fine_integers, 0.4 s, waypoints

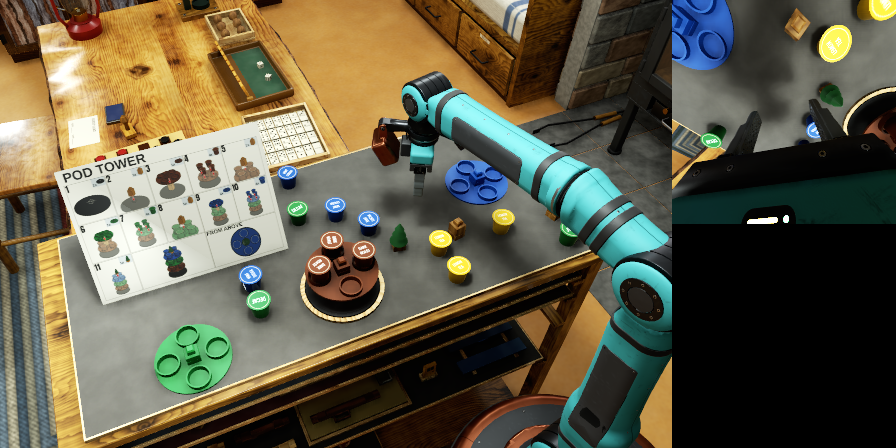R 639 2 141, 0 1 -100, -76 65 1, 68. Camera -93 673 1097, 57 -35 -75, -55 -84 -2
63895,244,14149,13129,-28533,-106,6774

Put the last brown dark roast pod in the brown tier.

70156,-15370,12589,10109,-29708,-56,6774
